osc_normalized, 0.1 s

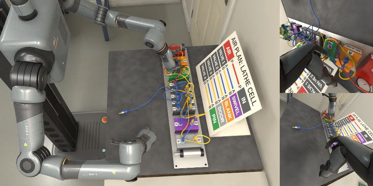R 439 -345 121, 0 1 -100, 57 82 1, 39, tips 17 8 115, 27 84 117, 6 44 75, -13 40 66. L 636 101 104, 74 39 -54, 0 81 58, 64, tips 17 13 122, 28 -92 127, 6 -43 75, -13 -40 66. Base. Camera 452 -737 1137, -2 54 -84, 100 -3 -5

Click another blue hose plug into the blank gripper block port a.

[0.000, 0.000, 0.000, 0.000, 0.000, 0.000, 0.17, 0.000, 0.000, 0.000, 0.000, 0.000, 0.000, 0.000, 0.000, 0.000, 0.000, 0.000, 0.000, -0.047, 0.006, 0.011, 0.000, 0.000, 0.000, -0.37, 0.000, 0.000, 0.000, 0.002, -0.029, -0.007, 0.000, 0.000, 0.000, 0.000, 0.000, 0.000, 0.000, 0.000, 0.000]
